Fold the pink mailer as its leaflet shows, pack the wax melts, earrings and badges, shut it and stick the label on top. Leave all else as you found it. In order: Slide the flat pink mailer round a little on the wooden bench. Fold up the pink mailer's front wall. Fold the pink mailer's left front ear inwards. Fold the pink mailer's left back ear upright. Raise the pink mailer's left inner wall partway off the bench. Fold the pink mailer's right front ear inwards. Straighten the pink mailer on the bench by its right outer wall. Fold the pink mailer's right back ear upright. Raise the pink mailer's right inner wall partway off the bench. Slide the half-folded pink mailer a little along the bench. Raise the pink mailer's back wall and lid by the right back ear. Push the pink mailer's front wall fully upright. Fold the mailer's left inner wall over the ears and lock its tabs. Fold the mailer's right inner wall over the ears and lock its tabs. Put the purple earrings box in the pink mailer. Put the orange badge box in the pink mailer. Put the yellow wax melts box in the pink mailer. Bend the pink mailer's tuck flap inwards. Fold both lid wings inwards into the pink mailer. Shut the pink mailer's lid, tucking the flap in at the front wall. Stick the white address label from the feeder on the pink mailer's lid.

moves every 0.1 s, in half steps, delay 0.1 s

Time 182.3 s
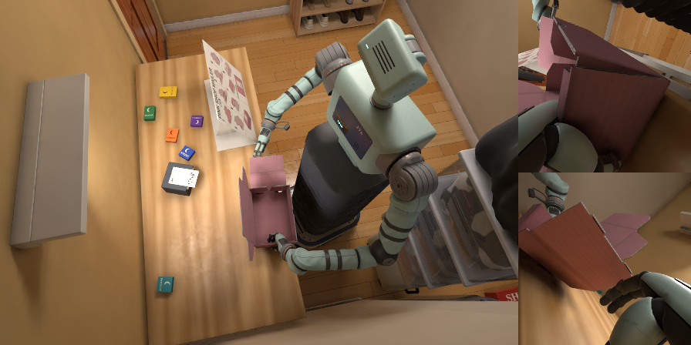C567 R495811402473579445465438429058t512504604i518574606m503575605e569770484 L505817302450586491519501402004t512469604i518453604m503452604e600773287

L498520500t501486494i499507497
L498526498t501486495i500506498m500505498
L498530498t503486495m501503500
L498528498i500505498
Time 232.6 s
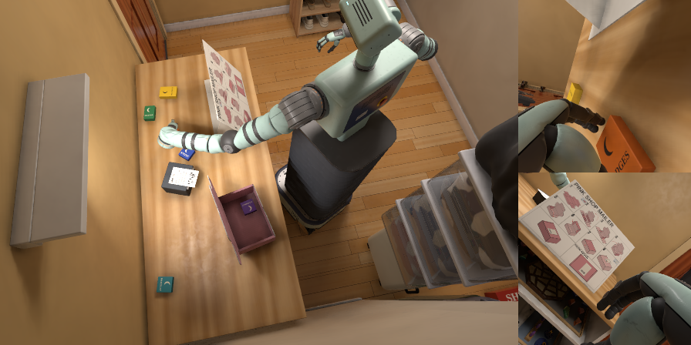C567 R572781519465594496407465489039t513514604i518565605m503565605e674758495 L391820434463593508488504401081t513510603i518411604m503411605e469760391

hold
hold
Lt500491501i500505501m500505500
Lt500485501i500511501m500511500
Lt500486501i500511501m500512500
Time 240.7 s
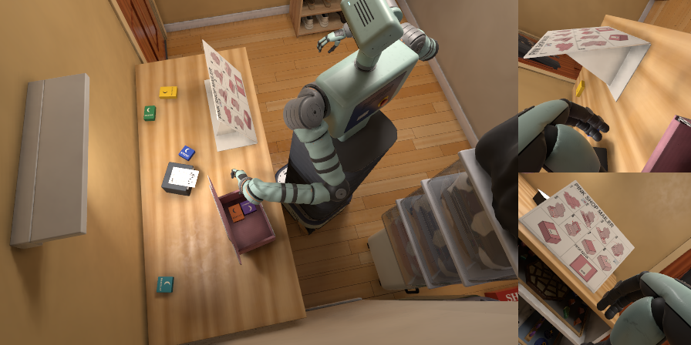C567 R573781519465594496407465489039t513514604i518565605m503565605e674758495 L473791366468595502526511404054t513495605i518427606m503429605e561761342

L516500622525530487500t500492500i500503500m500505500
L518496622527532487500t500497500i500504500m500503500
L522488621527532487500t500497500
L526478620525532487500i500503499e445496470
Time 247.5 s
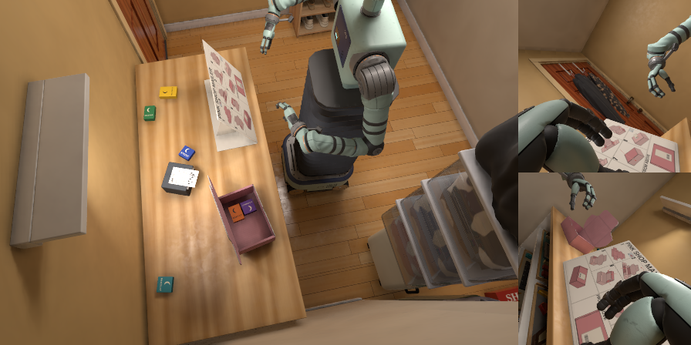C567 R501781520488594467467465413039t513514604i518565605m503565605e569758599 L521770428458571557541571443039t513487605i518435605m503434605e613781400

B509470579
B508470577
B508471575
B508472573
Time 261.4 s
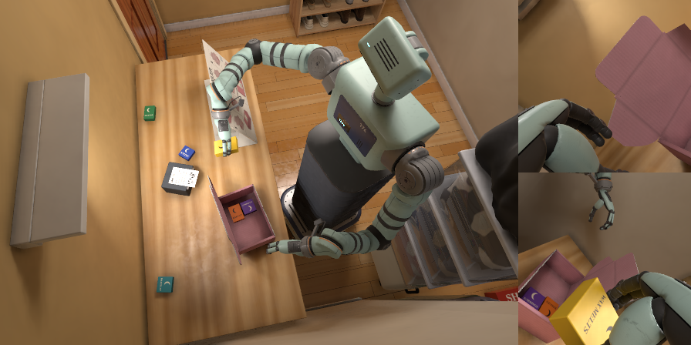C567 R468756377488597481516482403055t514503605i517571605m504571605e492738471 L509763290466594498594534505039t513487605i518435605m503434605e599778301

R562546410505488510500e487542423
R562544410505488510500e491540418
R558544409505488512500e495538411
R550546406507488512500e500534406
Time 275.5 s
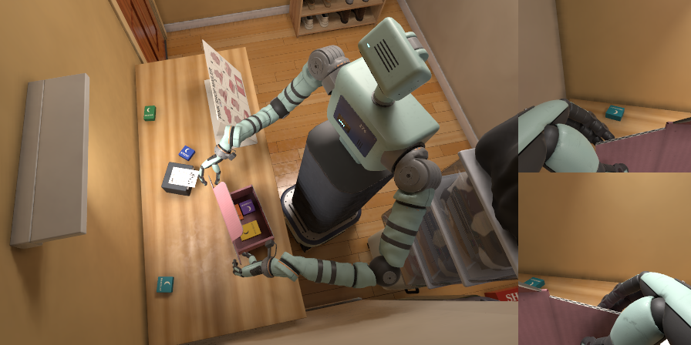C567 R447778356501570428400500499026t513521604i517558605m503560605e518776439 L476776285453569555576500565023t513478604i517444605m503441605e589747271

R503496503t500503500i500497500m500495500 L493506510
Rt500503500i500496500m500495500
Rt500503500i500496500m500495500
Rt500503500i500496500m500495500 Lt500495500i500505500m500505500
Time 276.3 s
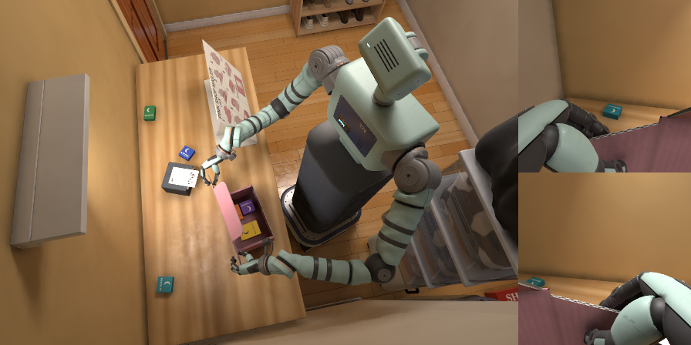C567 R447778357501570428400500499007t513528604i517548605m503547605e518776439 L474778287453570554576500565015t513475605i517447605m503447606e586749273

Rt500504500i500496500m500495500 Lt500495500i500505500m500506500
Rt500499500i500495500m500500499 Lt500495500i500505500m500506500
Rt500502500i500497500m500498499 Lt499500500i500505500m500506500
Rt501511496i500495497m500495497 Lt500501500i500506500m500506500
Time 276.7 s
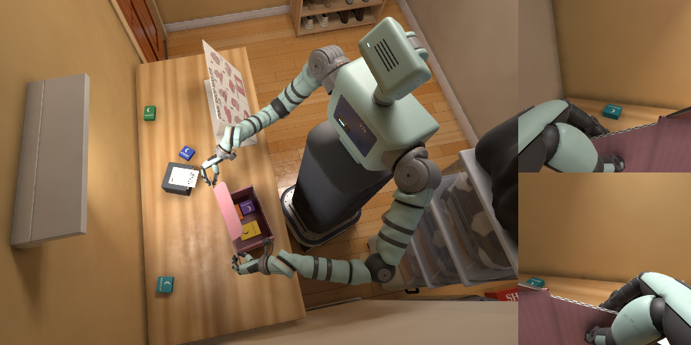C567 R447778357501570428400500499003t513529605i517544605m503546606e518776439 L474778287453570554576500565005t513471605i517453606m503454606e586749273

Rt502519493i499491495m501492497 Lt500495499i500503499m500502499
Rt502521491i499490494m501491496 Lt501485496i500506497m501503498
Lt502478491i499509494m501504496
Lt502478491i499510495m501507496
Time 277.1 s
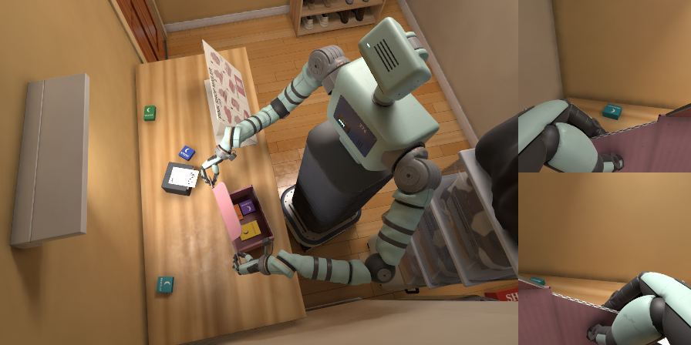C567 R447778356501570428400500499000t512532604i516542604m504545606e518776439 L474779287453570554576500565000t513468604i517457604m504454606e586749273

Li499511494m500509495
Lt503481492i500512495
hold
hold
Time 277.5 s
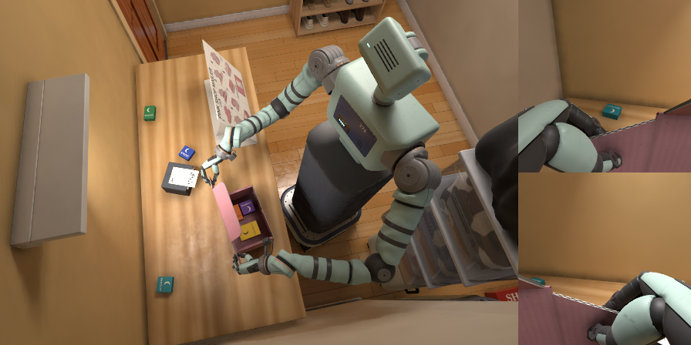C567 R447778356501570428400500499000t512532604i516542604m504545606e518776439 L474779287453570554576500565000t513467604i522459604m502455605e586749273

hold
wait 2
R510498501500512500500 L508496509501488498500
R516498501500524500500 L514496515501476498500
R523496500500526500500e528514481 L518496518500474500500
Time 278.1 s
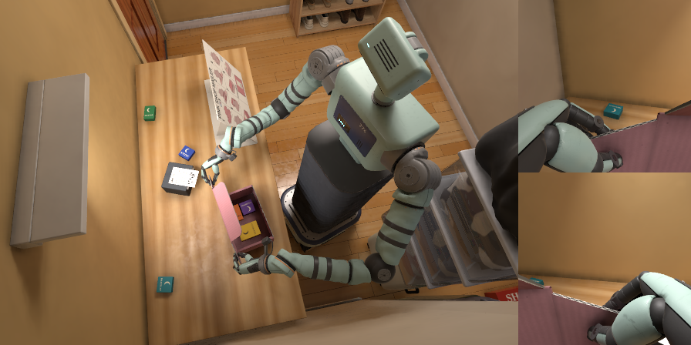C567 R448778357497570428400500505000t512533604i516542604m504545606e521778436 L474778287450570552572499570000t512468604i522459604m502455605e588752274

R525498501500528500500m500490495e520508489 L518496518499472502500t505480491i494511494m502509495
R523498498500528500500e518506489 L515496519499472502500
R526498497500528500500e517506484 L514498523500472500500
R527498493500528500500e516506482 L513498527500472500500
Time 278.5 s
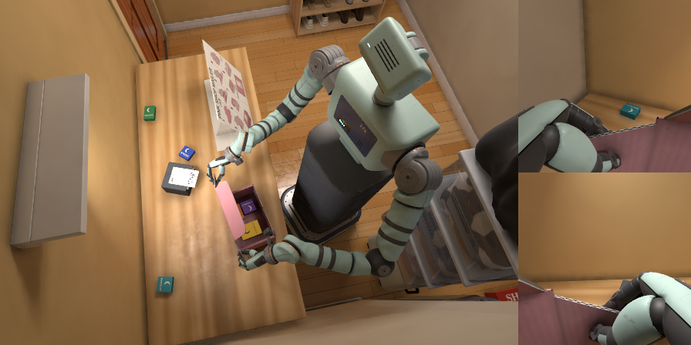C567 R452778357483570430403500523000t511533603i515543604m503546606e525780435 L478778289442570541558500582000t511466604i519459604m504453606e590758279

R528498491498526499500t506517493e513504477 L512498529500474500500t508482492m500512494
R527498485498526499500e512502472 L509498532500474500500
R526498483500528500500e510498467 L506498535499472502500
R522498481500528500500t502517493i501487495m501494497e506496464 L502500536501472502500
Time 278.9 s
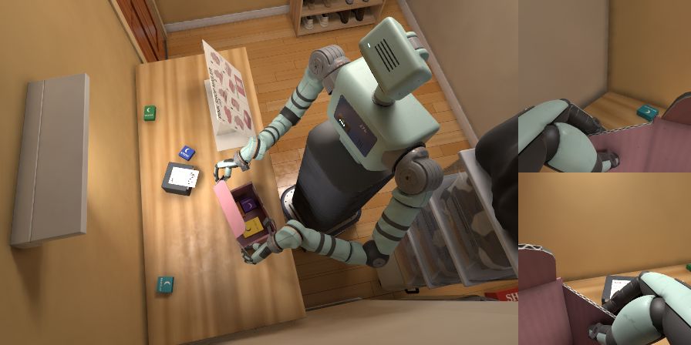C567 R457778356467570436411500545000t514533604i515544604m503542605e529781429 L481778293434570526537500593000t511465603i519458605m503453606e589768290

R521498479500526500500e505496460 L500500535502474501500
R520498475498526499500e510494451 L495500538500474500500t509483493
R519500472498524499500e512494453 L493500538499474502500
R526508483496512507500t498515493m501492496e512500487 L504508528498484508500i497516492m501508496
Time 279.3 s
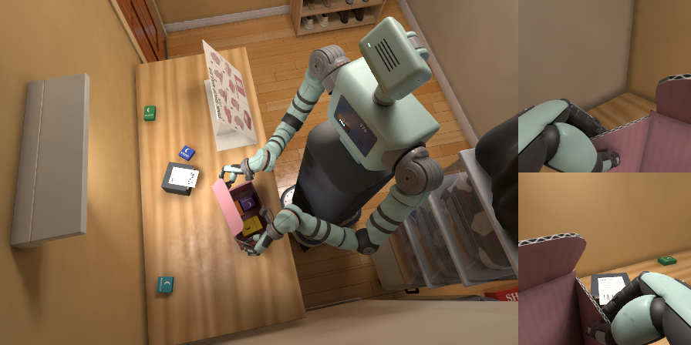C567 R460778352454570445423499564000t516534603i514546605m502544605e531779420 L481778299429570512517501599000t514467604i519456605m503457604e584773302

R532518497492502514500e516512525 L521516521496496513500t504480491i497514493m500504498
R534524504491498516500e515514540 L530522519494500519500
R534528504491496518500 L528526519492502521500i496516492m500502499
R530530503491496518500t497515494i503484493 L524526519492504519500t499480491i492518490
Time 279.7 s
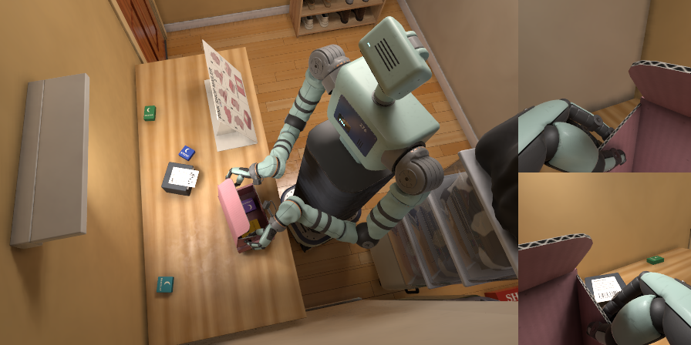C567 R466781353443561445426493567000t515535603i514547605m502543605e534782427 L486782302421561504510506599000t519468604i524455605m503460603e592777303

R528534504491496516500 L522530519494504519500e545514509
R524536503491496516500t496514494m502493496 L523534515494502521500e548520522
R523538500491496518500 L519536512494502519500t500482492i498516493m501503499e544520527
R518538501493496517500 L516536511493502517500e535518529
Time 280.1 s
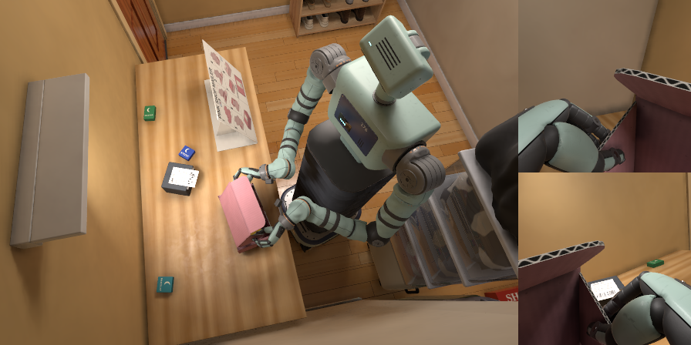C567 R472787355435548441428486568000t515534603i514547605m502543605e537784435 L491787304412548501509514599000t517466604i519455605m503458604e602781306

R513532500494496513500 L510530507494502515500t500482492i499517492e529514529
R506524500496496507500t495514494i503483492 L507522504497502510500t499482492i501515493e522510523
R504514501497498503500 L504514501498502506500e514504515
R502508501e507500504 Le508502507
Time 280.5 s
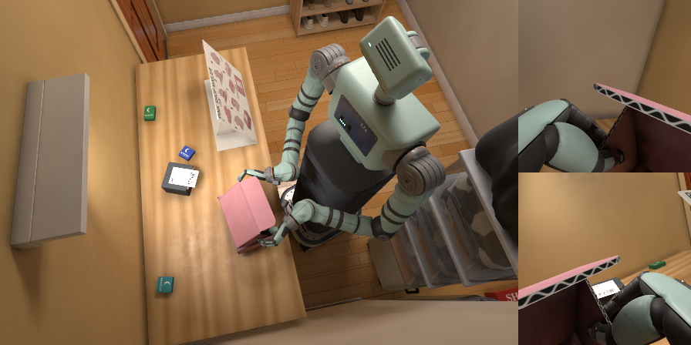C567 R474792356431539439429481568000t514534603i515546605m502543605e538784438 L493792305408540500508519598000t517466604i517455605m504457605e607783312

Rt495515493i501485493e506502502
Lt497482492
Rt494515493i500486494m501494497
Rt493516493i498488495m501495498 L499500504
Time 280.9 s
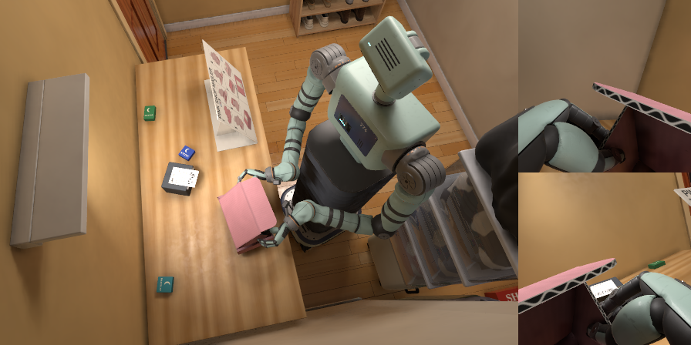C567 R474793356431539439429481568000t515533604i519546605m503542604e539785438 L494793305408539499507520598000t518466604i518455605m504458605e607783312

Lt496483492
R501500496t492513494i498490496m501496498 Lt497489496i499510496m500502499
Rt493510496i499491496m501497498 Lt499497499i500503499m500501500
Rt494507497i499492497m501497499 Lt500501500i500499500m500499500
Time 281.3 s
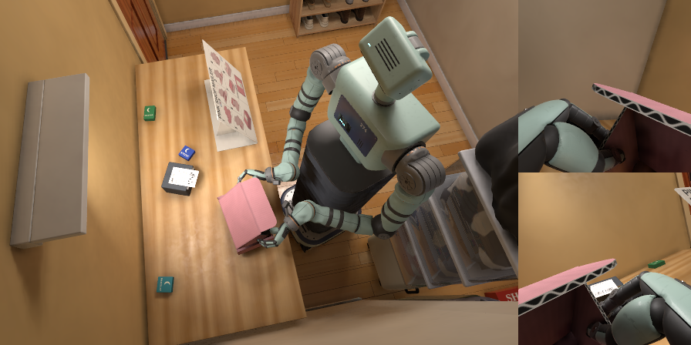C567 R474793356431539439429482568000t515533604i518546605m503543605e539785438 L494793305408539499508519598000t518467604i519454606m504457605e607783312

Rt494506498i499493498m501498499 Lt500501500i500499500m500498500
Rt495505498m500498499 Lt500502500i500499500m500498500
Rt495505498i500494498m500498499 Lt500503500i500498500m500497500
Rt496505498 Lt498507500i500494499m500491500
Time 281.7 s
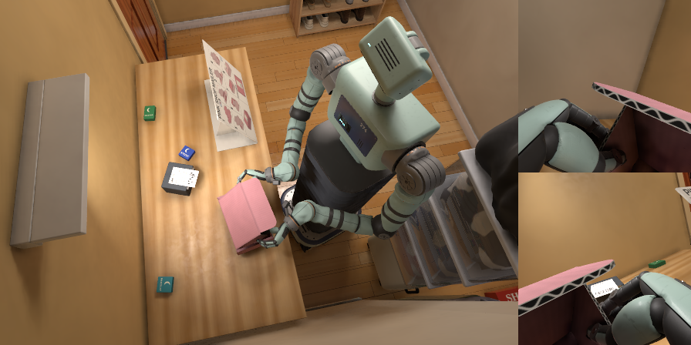C567 R474793356431539439429482568000t514532604i518547606m503543605e539785438 L494793305408539500508519598004t518469604i519451606m504455605e607783312

R501500498500498500500m500499500 Lt497508500i500491499m500490500
Rt496504498 Lt496506500i499492498
Li499496499m499496500
Ri499495498 Lt498502500i499500500
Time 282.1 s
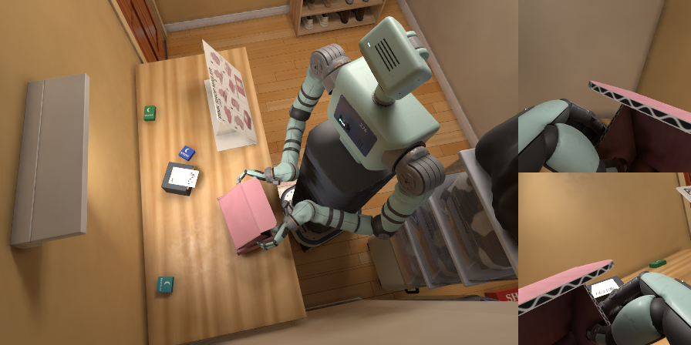C567 R474793356431539438429482568000t513531604i518546605m503543605e539785438 L493793305408539500509519598020t514476604i518442604m504445605e607783312

Li500501501
hold
L503496497e505500506
L509496498t499500500e513504512
L527492508m500499500e529508523
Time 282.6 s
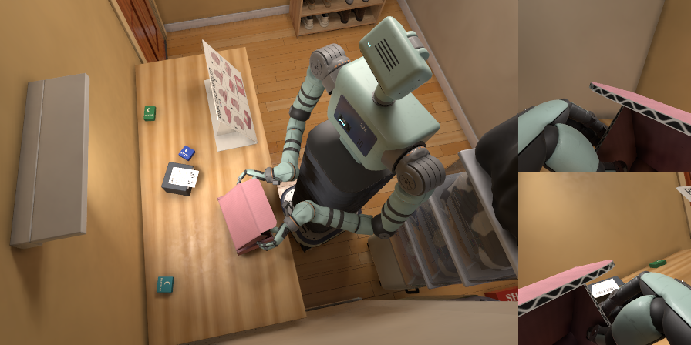C567 R474793356431539438429482568000t513531604i518546605m503543605e539784438 L494793305408539501509519598021t513477604i518443605m503444605e608783313

L542488514t499503500i500498500m500497500e544510529
L549486516
L552484507t500505500i500496500m500496500
L550474477t500509500i500491500m500491500
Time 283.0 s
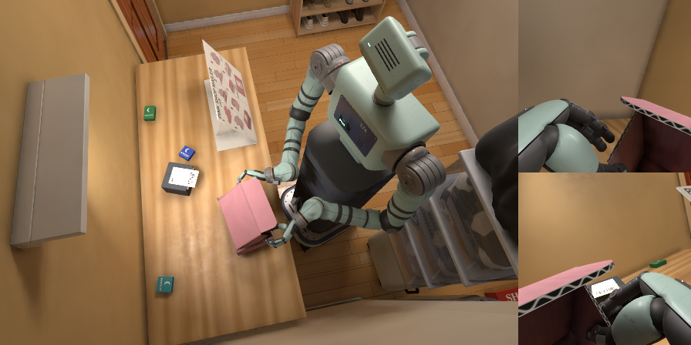C567 R474793356432539438429482568000t513531604i518546605m503543605e539785438 L503791307408539501509519598025t513480604i518442605m503442605e616785317

L545458453501502498500t500513500i500487500m500486500e546482457
L534440449497510489500t500515500i500486500m500485500e532474434
L518426461494518477500e508468417
Rt497504499m500501500 L497416482490530464500i500495500e472456396
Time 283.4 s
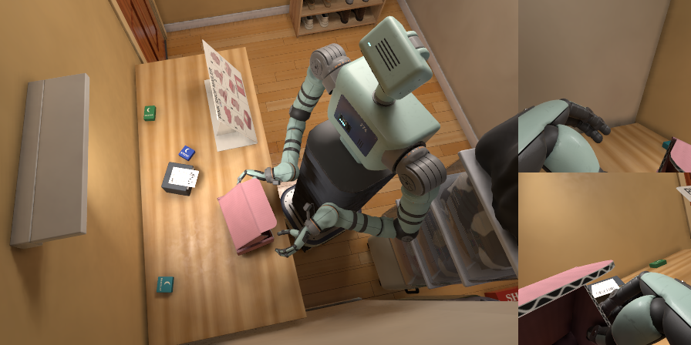C567 R474793356432539438429482568000t513531604i518546605m503543605e539784438 L512779298412547506518520596057t512495604i518426605m503425605e625779304

L478414504485540450500t500502500e432446389
L463424527483546445500e393446409
L453440547485546444500e368448437
L447452560485546444500e352446463
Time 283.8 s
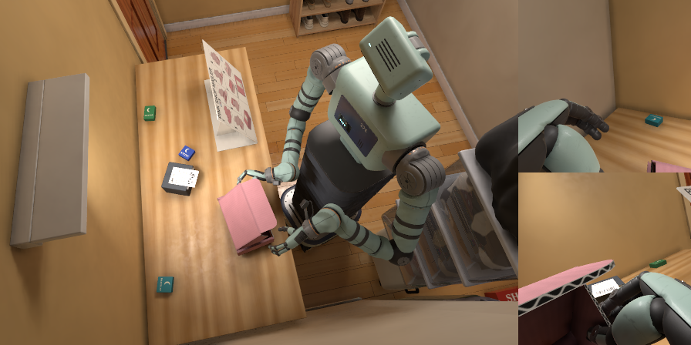C567 R474793356432539438429481568001t513531604i518546605m503544605e539784438 L507765301437575521550518585061t512498604i518424605m503424605e612770287

Rt498504499i500494498m500497499 L443462567485546444500e348438485
L441472568485546444500
L442480569485546444500
R502498501 L444498569485546446500
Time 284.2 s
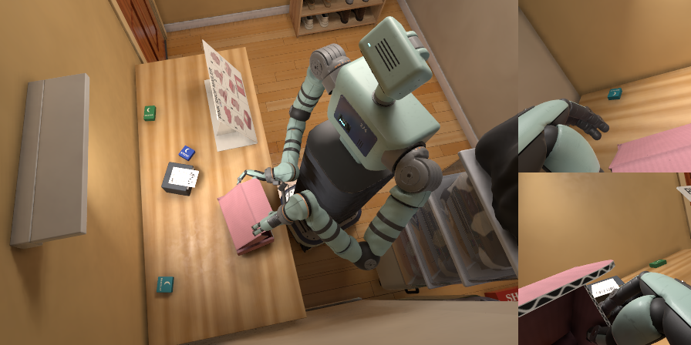C567 R474793356432539438429482568001t513531604i518546605m503542605e539784438 L494759317490597524582495557061t512497604i518424605m503424605e572753284

L446518570486542448500
L450534565488536457500
L462536553490526470500
L483522530496512486500
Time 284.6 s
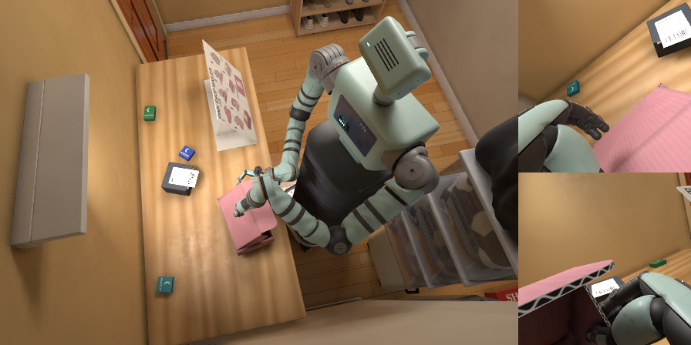C567 R474793356432539438429482568001t513531604i518546605m503542605e539784438 L484764329525596512589472537061t512497604i518424605m503424605e555743293

L497506510
L502498501502500501500
L504498499
Rt499505498m500499500
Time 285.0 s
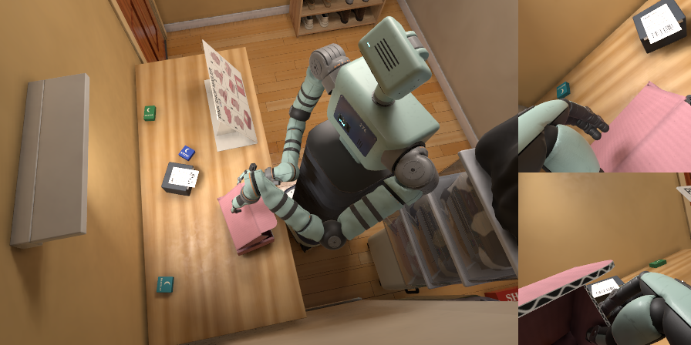C567 R474793356432539438429482568001t513531604i518546605m503542605e539784438 L483766331530595511589469534061t512497604i518424605m503424605e551742297

Rt500510497i499490496m501498499 L502502501
Rt501520492i498484493m501495497 L506512502
Rt500515495i499488495m500496498 L512522503
Rt499503499i499498499m500499500 L514526502e513526504
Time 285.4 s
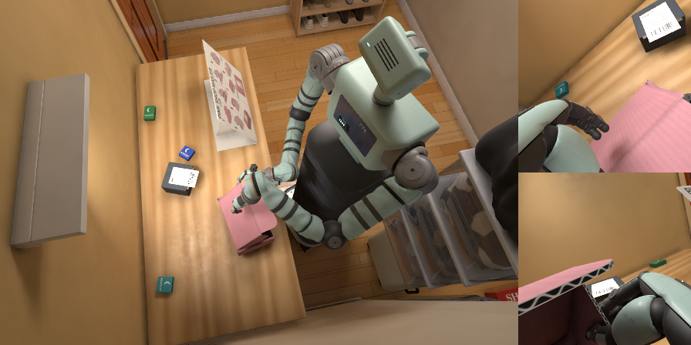C567 R474793356432539438429482568000t514532604i519545605m504541604e539784438 L484769331529595511589469534061t512497604i518424605m503424605e552743297

Rt499498500i499502500m499502501 L512524501
Rt499498500i499502500m500503500 L512526501499498502500
R501498502t499497500i500503500m500503500 L512522501
R501498504t499497500i500503500m500503500 L508510502
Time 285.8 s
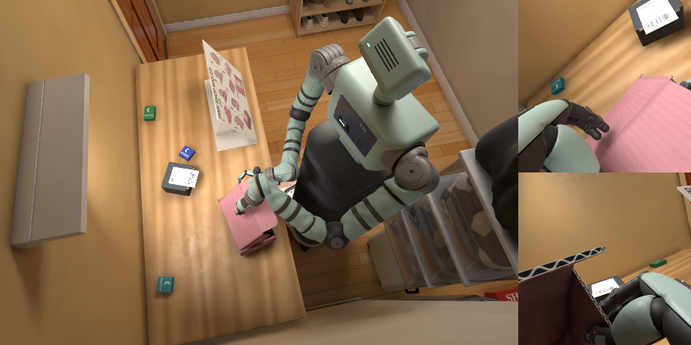C567 R474793356432539438428482567004t513529605i519547605m503544605e539785438 L486775331529595511589470535061t513497604i518424605m503424605e555749297

R506496508t500493500i500507500m500510500
R523492513t500493500i499507500m500511500
R541488518t500498500i499502500m500506500
R548486522t500495500i500505500m500507500 L504498501
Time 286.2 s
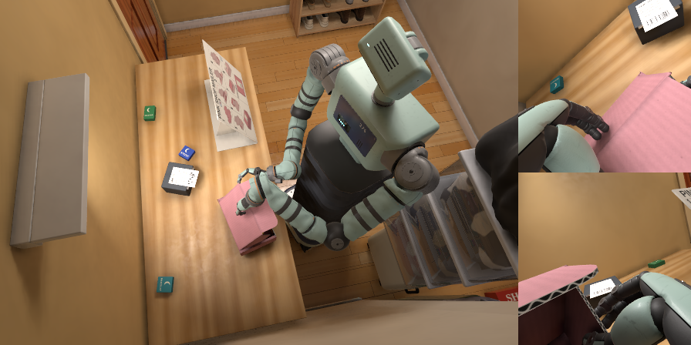C567 R479792358432539438428482567019t513523605i518554605m503554605e543785441 L486776332529595511589469535061t512497604i518424605m503424605e556749298

R541488524505492497500t500497500i500504500m500504500
R509494526518470487500t500492500i500509500m500509500e490494564
R480496527529448479500t500495500e464482581
R467496526532438476500e429466588
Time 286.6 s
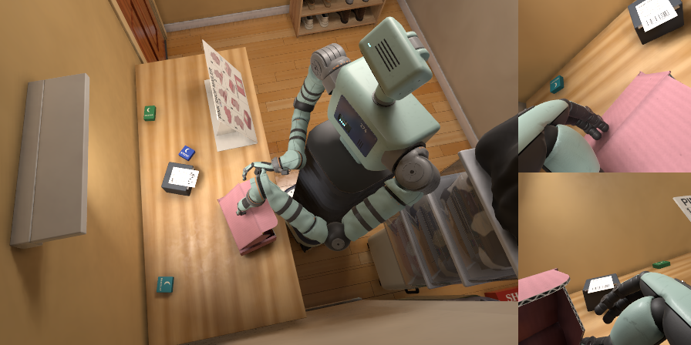C567 R482791364450553431414482548032t513517605i518561605m503562605e542784454 L487776331529595511589469535061t513497604i518424605m503424605e556749298

R467498520534438475500e392446579
R464502502536438475500e367428555 Lt501500501
R463506483534436475500e357412527
R464510467535438473500e358402494
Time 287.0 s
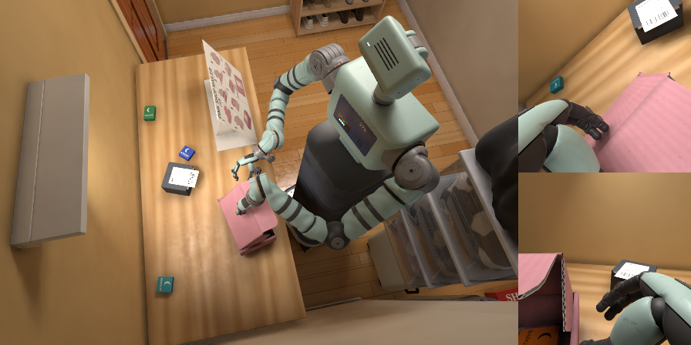C567 R476794364496576435400494498035t513516605i518563605m503564605e515769466 L486776332529595511589469535062t512498605i518424605m503424605e556749297

R469512464532446476500 Lt501501500
R484518477518470487500 Lt501497500i500503500m500502500
R499522489 Lt501492500i500506500m500503500
R506512495 Lt500491500i500506500m500503500
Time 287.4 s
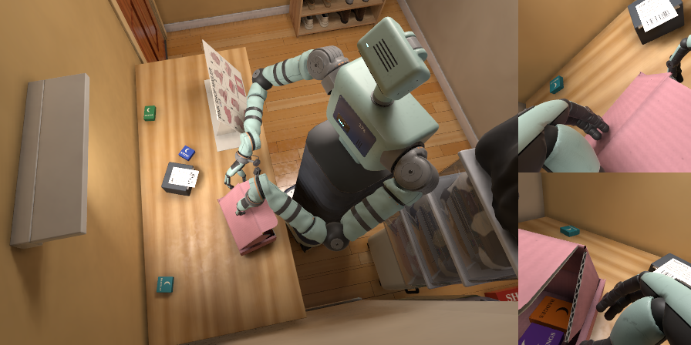C567 R472798359520584449404507474035t513516605i518563605m503564605e501759461 L486776332529595511589469535059t513497605i518426605m503425605e556749297

R502502499 Lt500494500m500503500
Lt500495500i500505500m500504500
hold
R502498499 Lt500497500m500503500
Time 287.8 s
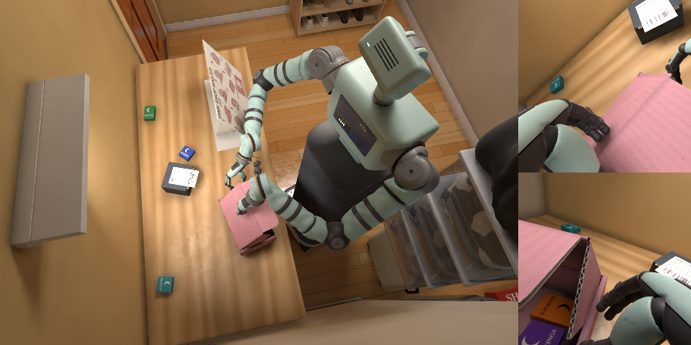C567 R472799359520584449404507474035t513516605i518563605m503564605e501759461 L486776332529595511589470535052t513492605i518429605m503427605e556749297

Lt500499500i500502500
R503502497500496500500 Lt500500499
R502508494500492500500 Lt500501500i500501500
R501512496500492500500
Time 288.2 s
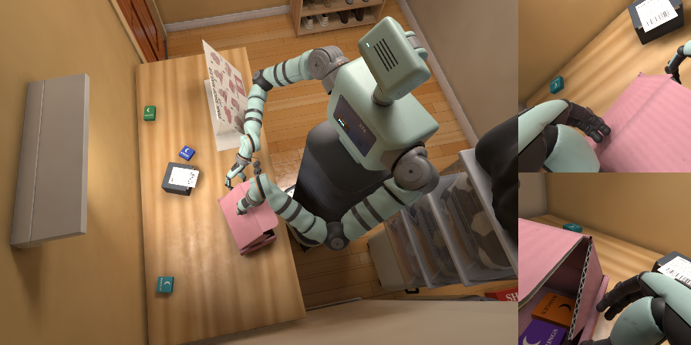C567 R472800358521584450405507471035t513516605i518563605m503564605e501759460 L486776332528595511589470535051t513493604i518430605m503428605e556749297

R502516499 Lt500503500i500495500m500496500
R502516499 Lt500499500i500501500m500502500
Rt498500500
R505512497 Lt500499500m500503500
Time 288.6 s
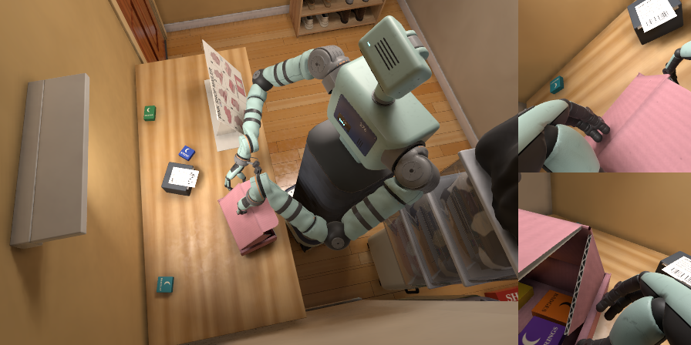C567 R472801359522583449405507469035t516515604i518563605m503564605e500758460 L487776332528595511589470535052t512493605i518429605m503428605e556749298

Rt496500500
Rt495500500
hold
Rt494501500i499501501
Rt493501500 L507504498497498510500
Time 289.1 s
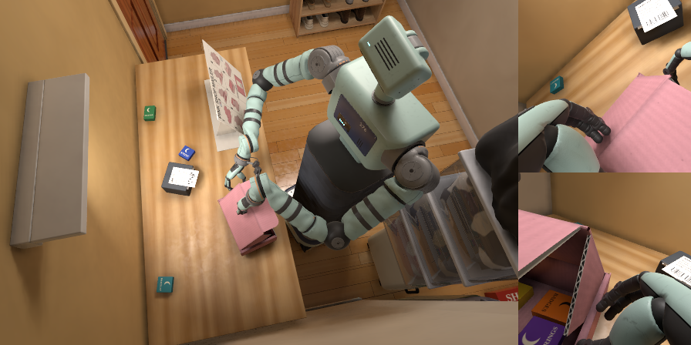C567 R472801359522583449405507469035t515515604i518563605m503564605e500758460 L487776332528595511589470535052t512494605i518430605m503429605e556749298

L515510498492492521500
R505510497t493501500 L515514498490492526500
Rt493501500 L509514498490496528500
Rt492501499i499501500 L502514499488500526500t500503500i500494500m500494500
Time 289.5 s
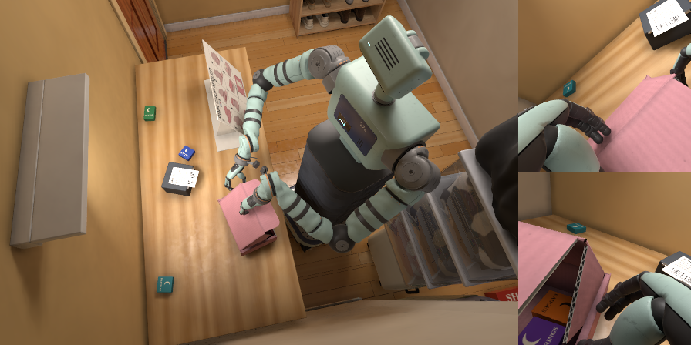C567 R472801359522583449405507470035t515515605i518563606m503564605e500759460 L488779332510599505591489540051t513494605i518430605m503430605e562754296

L499516498489500522500t500501500i500498500m500497500
L497518495492500519500t500503500i500495500m500495500
R503510497t494500500 L497518495493500517500
Ri499502500 L499512498
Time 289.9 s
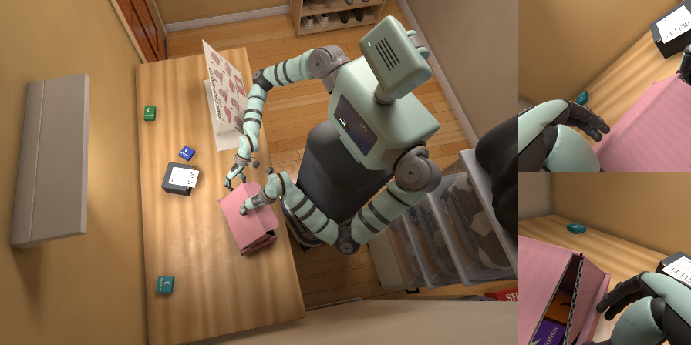C567 R472801359522583449405506469035t510516604i517563605m503564605e500759460 L487782332497600499592503540061t513500604i518426605m503425605e565757295

Rt497500500 Lt499497500
Ri500502500 Lt499496501
Rt498500500 L501498498500500500500t500495501
R505508497t499500501i500501501 Lt500494501
